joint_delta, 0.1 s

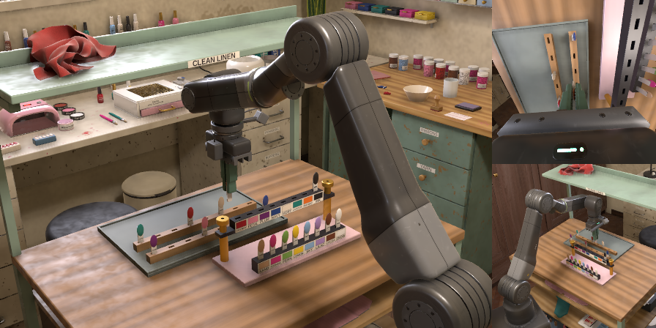R joints -22 42 64 0 74 95, 626 158 120, 1 0 -100, -96 -29 -1, 5. Torso joints 406. Base. Camera -573 523 706, 87 -29 -39, -33 -94 -3

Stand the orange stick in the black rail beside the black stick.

R531448563499491471495 B500500500
